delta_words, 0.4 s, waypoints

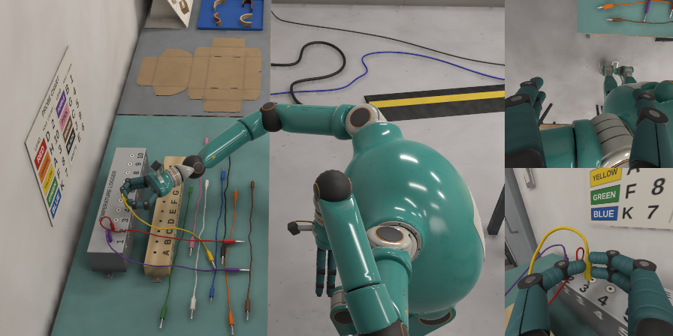R -362 1294 1236, -81 2 -59, -59 -1 81, 3, tips 0 -12 130, 12 7 131, -12 9 131. L 159 1099 862, 0 100 0, 4 0 100, 126, tips 0 75 145, 12 -74 147, -12 -74 147. Base. Camera 1449, 0 69 73, 100 0 0

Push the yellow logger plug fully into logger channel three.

R left 31 down 16 near 20 tipnear 1 cw 1 close 3t500510494i500491494m500493496 L right 0 tipaway 0 B500500500
